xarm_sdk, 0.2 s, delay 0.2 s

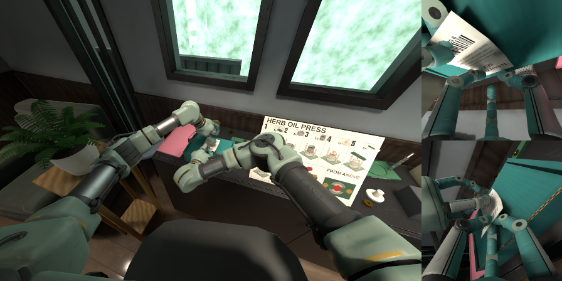R 582 74 95, 92 -18 -34, -34 6 -94, 0, tips 0 -7 146, 6 4 145, -6 4 145. L 672 54 102, 36 -38 -85, 34 90 -26, 26, tips 0 21 147, 18 -10 147, -18 -11 147. Base. Head 6 43. Camera 110 10 607, 72 8 -69, 10 -99 0
right.set_servo_cartesian([582.3, 74.3, 94.6, -110.2, -0.4, -101.1])
right.set_gripper_position(0)
right.move_thumb(0.0, -7.4, 146.3)
right.move_index(5.6, 4.2, 145.3)
right.move_middle(-6.0, 4.2, 145.3)
left.set_servo_cartesian([672.1, 53.8, 102.1, -162.9, 27.1, 167.3])
left.set_gripper_position(156)
left.move_thumb(0.0, 21.2, 146.9)
left.move_index(18.2, -10.2, 146.9)
left.move_middle(-18.1, -10.7, 146.7)
base.move(0.0, 0.0, 0.0)
head.move(6.0, 43.0)

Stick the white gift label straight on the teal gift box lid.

right.set_servo_cartesian([582.0, 74.4, 94.6, -110.2, -0.4, -101.1])
right.move_thumb(0.0, 4.0, 140.1)
right.move_index(-5.8, -3.9, 137.6)
right.move_middle(4.9, -3.9, 137.9)
left.set_servo_cartesian([671.3, 53.7, 88.9, -162.9, 27.2, 167.3])
left.set_gripper_position(154)
left.move_thumb(0.0, 21.3, 146.9)
left.move_index(18.4, -10.2, 146.9)
left.move_middle(-18.1, -10.8, 146.6)
base.move(0.0, 0.1, 0.0)
